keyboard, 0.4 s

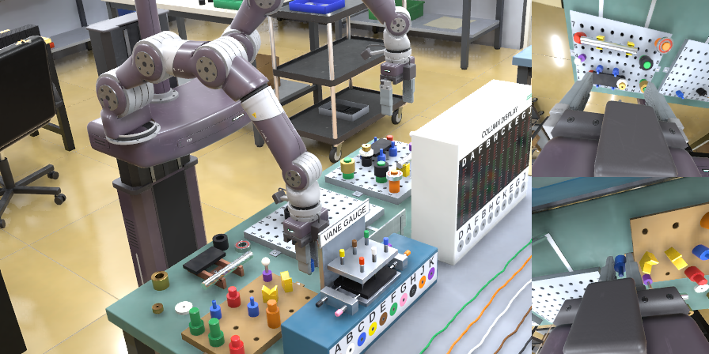R 15 831 1198, 0 100 0, -67 0 -74, 21. L 291 676 1684, 0 100 0, -67 0 -74, 94. Base. Camera 892, -4 46 89, 100 10 0

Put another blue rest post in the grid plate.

R> d13 w97 x21
